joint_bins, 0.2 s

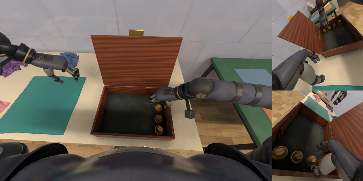R joints 72 66 -91 140 68 -48 6, 335 -125 79, 0 -1 -100, 34 94 -1, 49, tips 15 15 124, 24 79 125, 7 79 125, -10 40 66, -22 39 59. L joints 48 84 -37 115 116 -74 -44, 409 319 203, 0 0 -100, -30 95 0, 49, tips 15 -14 125, 23 -79 125, 6 -78 125, -10 -40 66, -21 -39 60. Torso joints 658. Base. Head 0 57. Camera 120 0 555, 54 0 -84, 0 -100 0

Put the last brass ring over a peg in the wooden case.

143 133 137 127 165 119 103 132 128 128 128 128 128 128 128 128 128 128 128 128 128 128 128 128 128 128 128 128 128 128 130 128 128 128 128 128 128 128 128 128 128 128 128 128 128 128 128 128 128 128 128 128
